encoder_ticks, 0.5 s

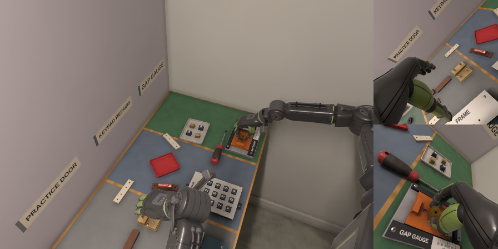R joints 94 74 -106 89 85 -41 11, 534 -437 905, 0 0 -100, 99 13 0, 19, tips 13 29 124, 24 61 125, 6 65 125, -10 43 56, -22 42 51. L joints 93 36 -68 103 64 -96 61, 526 130 1100, 0 0 -100, -100 0 0, 96, tips 15 12 123, 21 -106 124, 4 -106 125, -13 -107 122, -28 -104 102. Torso joints 401. Base. Camera 279 367 1803, 40 -57 -71, -82 -58 0
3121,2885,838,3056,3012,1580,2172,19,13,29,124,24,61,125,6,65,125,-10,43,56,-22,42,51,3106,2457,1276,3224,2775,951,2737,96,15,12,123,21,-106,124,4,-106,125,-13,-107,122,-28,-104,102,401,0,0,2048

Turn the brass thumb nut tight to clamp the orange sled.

3126,2885,835,3086,2897,1554,2352,4,24,56,113,22,50,121,6,50,119,-10,43,56,-21,41,51,3106,2457,1276,3224,2774,950,2737,96,15,12,123,21,-106,124,4,-106,125,-13,-107,122,-28,-104,102,401,0,0,2048
